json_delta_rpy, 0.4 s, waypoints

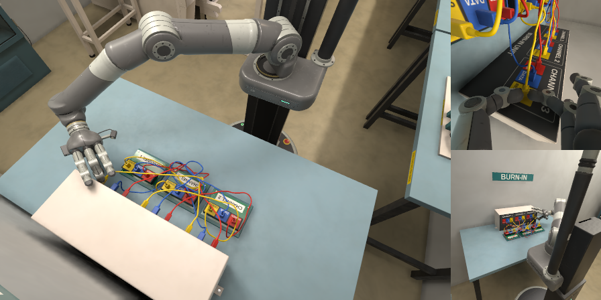R 684 -322 127, 54 78 -31, -1 37 93, 6, tips 0 -17 157, 30 95 176, 0 13 160, -30 95 176. Base. Camera 778 135 839, -44 -20 -87, -43 90 1

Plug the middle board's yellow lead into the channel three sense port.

{"arm": {"position": {"x": 9.7, "y": 1.1, "z": -1.2}, "rotation": {"roll": 0.1, "pitch": 0.1, "yaw": 0.0}, "grip": 0.00, "thumb": {"thumb_x": 0.0, "thumb_y": 18.6, "thumb_z": -11.8}, "index": {"index_x": 0.0, "index_y": -0.1, "index_z": 0.1}, "middle": {"middle_x": 0.0, "middle_y": -30.3, "middle_z": -20.9}, "ring": {"ring_x": 0.0, "ring_y": -0.1, "ring_z": 0.1}}, "base": {"forward": 0.2, "left": 0.0, "turn_left": 0.0}}
